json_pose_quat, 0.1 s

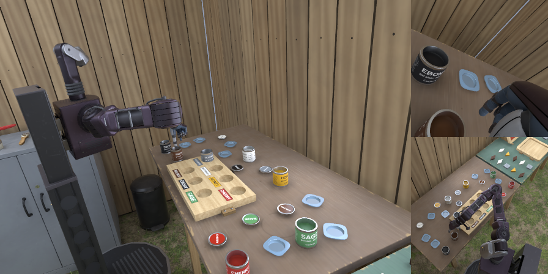R 393 -139 916, 0 0 -100, 76 65 0, 44, tips 12 0 105, 13 78 106, 5 37 63, -9 34 55, -18 33 49. Base. Camera -158 -1182 1374, 52 77 -36, 79 -59 -12
{"arm": {"position": [0.393, -0.139, 0.916], "rotation": [0.000, -0.421, -0.907, 0.003], "gripper": 0.044, "thumb": [0.012, 0.000, 0.105], "index": [0.013, 0.078, 0.106], "middle": [0.005, 0.037, 0.063], "ring": [-0.009, 0.034, 0.055], "little": [-0.018, 0.033, 0.049]}, "base": [0.000, 0.000, 0.000]}

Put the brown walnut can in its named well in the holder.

{"arm": {"position": [0.385, -0.119, 0.910], "rotation": [0.000, -0.393, -0.919, -0.002], "thumb": [0.013, 0.000, 0.105]}}
